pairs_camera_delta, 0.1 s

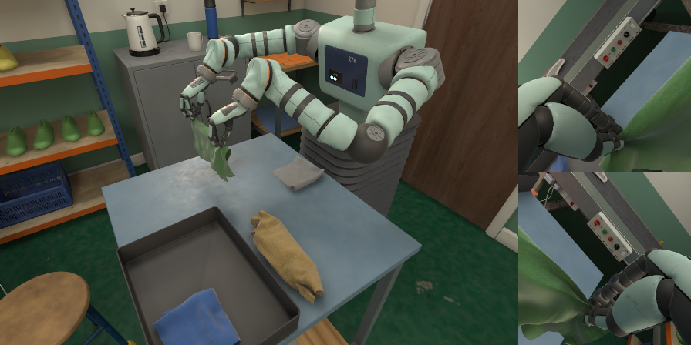R -202 -172 884, -10 84 54, -80 25 -55, 0, tips 13 31 105, 18 42 106, 3 44 106. L -102 -77 754, -12 82 55, 88 -17 44, 0, tips 14 -33 105, 18 -44 106, 5 -41 104. Base. Camera 576, -1 -80 -60

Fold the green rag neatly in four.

R: position x=+1 y=+11 z=+5 rotation rx=-0.4 ry=-0.4 rz=+0.5 thumb thumb_x=+3 thumb_y=+29 thumb_z=-14 index index_x=-3 index_y=-20 index_z=-10 middle middle_x=+1 middle_y=-10 middle_z=-5 | L: position x=+0 y=+11 z=+5 rotation rx=-0.6 ry=-0.3 rz=+0.4 thumb thumb_x=+2 thumb_y=-28 thumb_z=-14 index index_x=-2 index_y=+20 index_z=-10 middle middle_x=-1 middle_y=+7 middle_z=-3 | base forward=+0 left=+0 turn_left=+0.0
